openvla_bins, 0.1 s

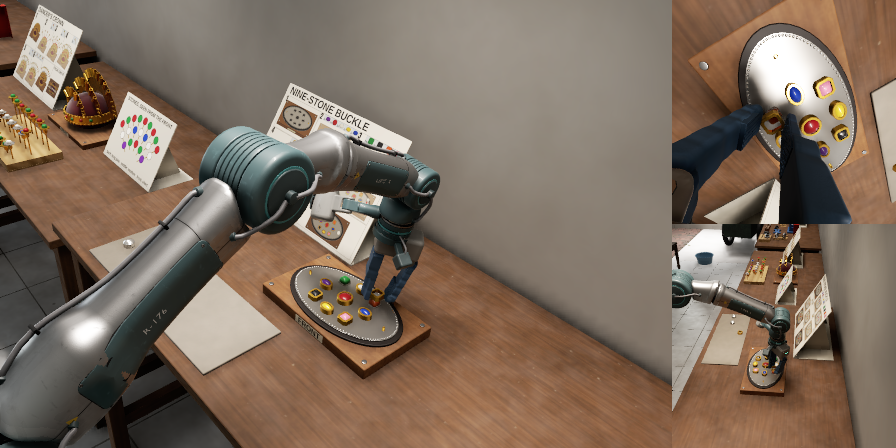R 67 129 1144, -24 81 53, -97 -24 -8, 27. Base. Camera 785, 7 -84 -54

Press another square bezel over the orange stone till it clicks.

128 128 128 128 128 128 39 128 128 128
